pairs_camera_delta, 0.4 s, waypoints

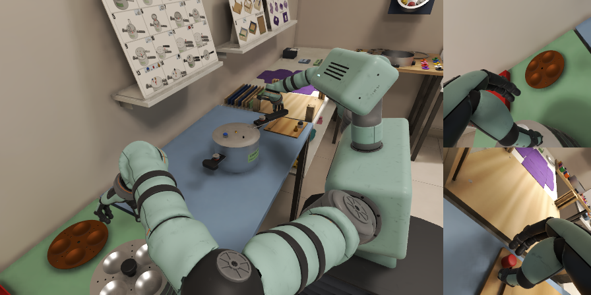R 311 -182 1418, 5 83 56, 62 -46 63, 30, tips 13 18 104, 20 60 105, 5 60 105. L -235 168 609, 5 83 56, 99 1 -10, 59, tips 12 -4 104, 18 -75 105, 3 -76 105. Base. Camera 685, -5 -83 -56

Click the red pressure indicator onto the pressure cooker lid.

R: position x=+0 y=+0 z=+0 rotation rx=+0.0 ry=-0.1 rz=+0.0 grip=-8 thumb thumb_x=+0 thumb_y=+4 thumb_z=+0 index index_x=+0 index_y=-5 index_z=+0 middle middle_x=+0 middle_y=-5 middle_z=+0 | L: position x=+0 y=+0 z=+0 rotation rx=+0.3 ry=+0.4 rz=+0.6 grip=+1 thumb thumb_x=+0 thumb_y=+0 thumb_z=+0 index index_x=+0 index_y=+1 index_z=+0 middle middle_x=+0 middle_y=+0 middle_z=+0 | base forward=+1 left=+1 turn_left=+0.0
